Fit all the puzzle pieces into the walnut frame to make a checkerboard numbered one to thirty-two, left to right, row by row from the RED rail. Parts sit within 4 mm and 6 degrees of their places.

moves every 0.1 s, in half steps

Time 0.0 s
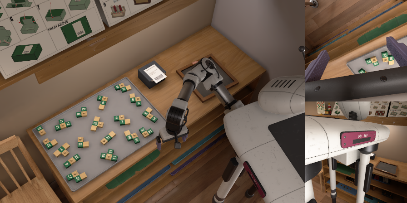C555 R534844430500600500407500464110e572809510

hold
B501502502
B504507506
B508514512
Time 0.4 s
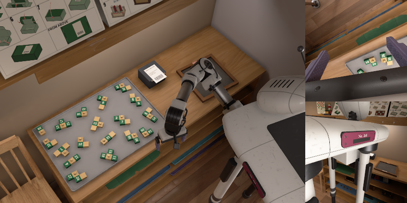C555 R532844429499600500407499463110e570809509

B512521518
B516527524
B518533528
B520537531
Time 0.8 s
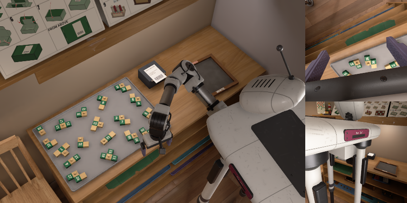C555 R514844422499600500410499456110e549809506

B521539533
B522540535
B522540535
B522539534
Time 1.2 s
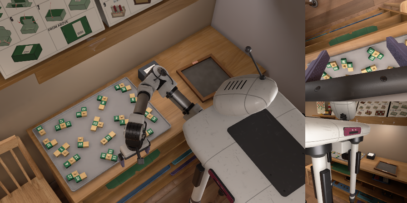C555 R494844412500600500414500448110e518809497

B521537532
B518533528
B515528524
B512522519
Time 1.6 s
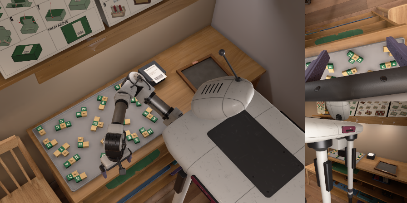C555 R474844399500600500420500440110e492809487

B509515514
B505508508
hold
hold
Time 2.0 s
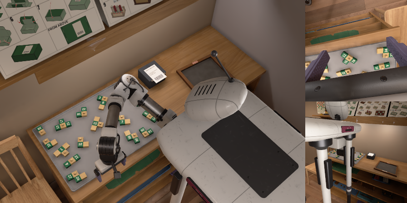C555 R470844396500600500421500439110e484809484

hold
hold
hold
E493504
E471518
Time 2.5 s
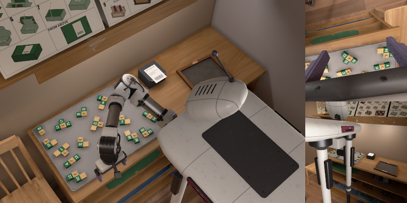C555 R471844397500600500421500439110e484809484

E438538
E407558
E388570
E389569
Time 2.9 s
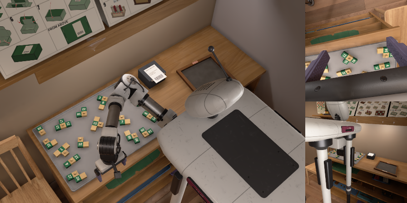C555 R470844397500600500421500439110e484809484

E409557
E443536
hold
hold
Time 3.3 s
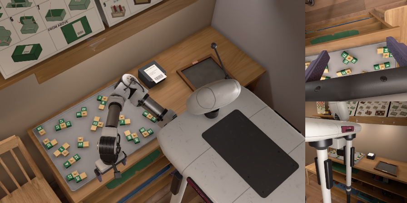C555 R470844397500600500421500439110e484809484

hold
hold
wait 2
R490502507500510500460
R479506517500524500460
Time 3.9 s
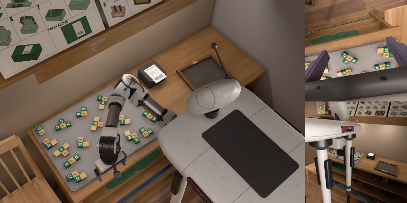C555 R470844397500600500419500441110e485809484

R463512529500540500460
R447520540500554500500
R434528549500560500500
R426536557500560500460
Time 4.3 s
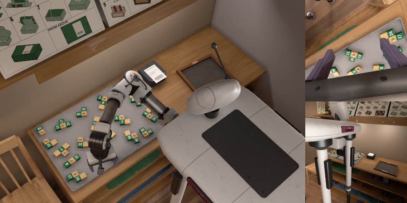C555 R459849405500600500403500474080e489809489

R424540558500560500460
R424544558500560500460
R424546558499560502500
R423548560501560503500
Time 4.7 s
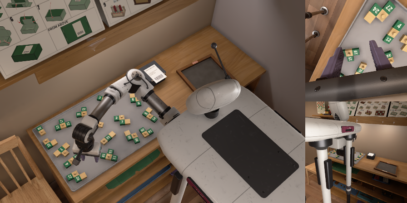C555 R442858418501600499402501520043e491811494

R423550560502560501500
R424552558500560500500
R424554556500560500500
R424556556502560501500
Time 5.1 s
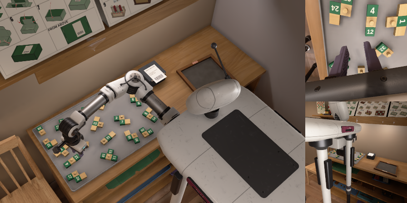C555 R425869430501600499421501561030e490816494

R428556553501562503500
R432554548501560503500
R445548539500552500500
R458544529500542500500
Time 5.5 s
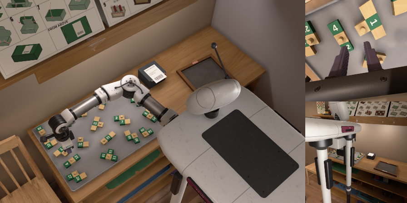C555 R412880440501600500451501587030e486821492

R472536518501528503500
R484526510501516503500
R494514504
R497504501500502500500
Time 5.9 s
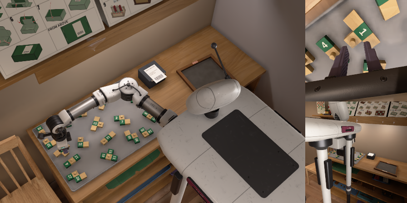C555 R407887444500600500468500595030e485824491

R500500500
hold
hold
hold
R497500492
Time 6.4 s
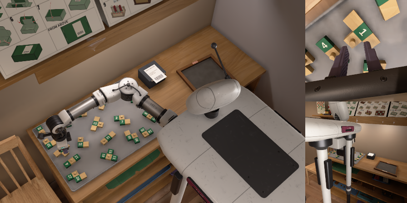C555 R407887444500600500468500595030e485824491

R493500486
R494510489
R498522495
R500526500
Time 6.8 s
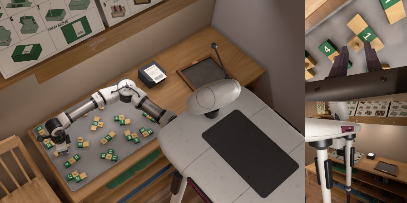C555 R406890442500600500468500595030e483825490

R500522500
hold
hold
R500500500500500500470
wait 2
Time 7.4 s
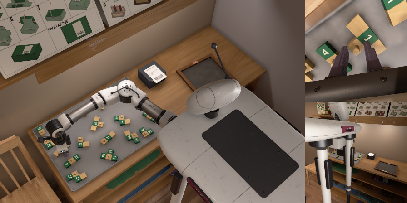C555 R406892442500600500468500595030e483827490

hold
hold
hold
hold
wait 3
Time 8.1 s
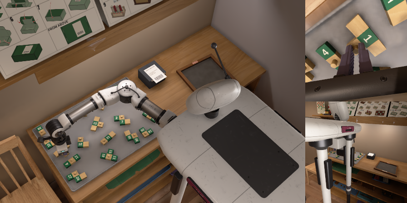C555 R406892442500600500468500595011e483827490

R500482500
R500464500
R501456503
R506460505
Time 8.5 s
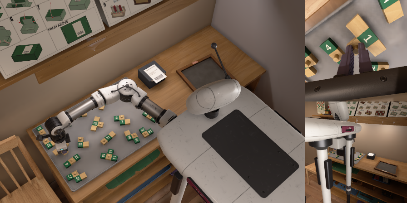C555 R406886442500600500468500595011e484824490

R521466516
R538472528500502500500e535488535
R556478545500504500500
R570484553500504500500
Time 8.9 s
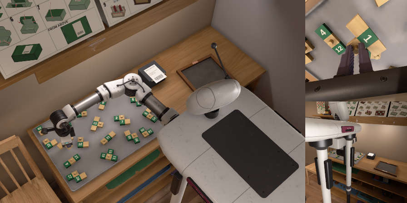C555 R413880448500600500470500595011e491820497

R580488560500504500500
R585492564499504497500
R586494567499504497500
R586496567
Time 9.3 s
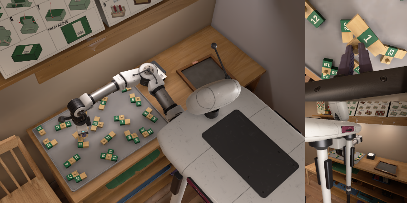C555 R431878462500600500473500596011e510817510

R587496565500502500500
R587498565500504500500
R587498565501504498500
R585498565499504497500
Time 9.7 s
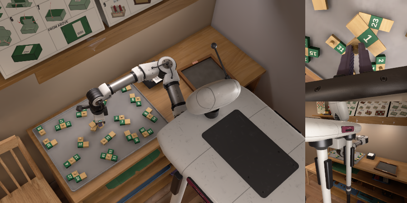C555 R448877475499600500475500597011e532816519

R584496566
R586496567500504500500e608510513
R587494565500504500500
R587492565501504498500
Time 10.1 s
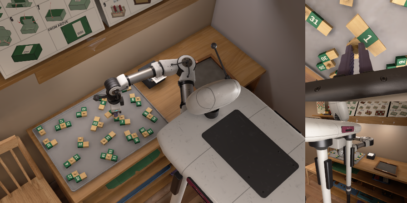C555 R468876491499600500478500597011e555818522

R584490566501504498500
R584490566
R585488565500504500500
R585486565
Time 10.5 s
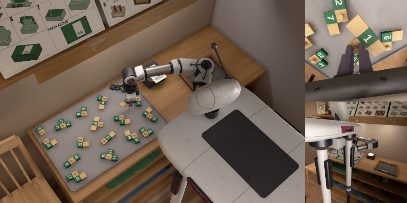C555 R487874506499600500480500598011e578819518

R584484566501504498500
R586482567501504498500
R587484565498504499500
R585486565500504500500
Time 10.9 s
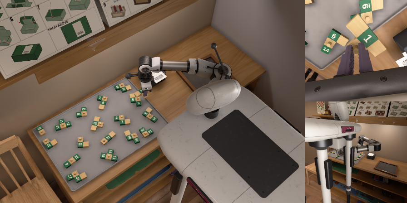C555 R503870519500600500483500598011e596820511

R584488566501504498500
R584490566501504498500
R584494566500504500500
R584496566500504500500
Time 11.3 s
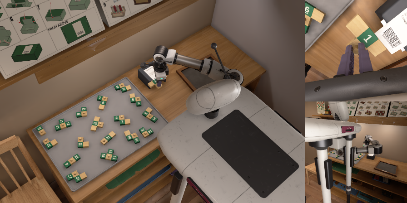C555 R524868535499600500486500599011e609822503

R587498565
R587502565501504498500
R584506566
R584510566502504501500
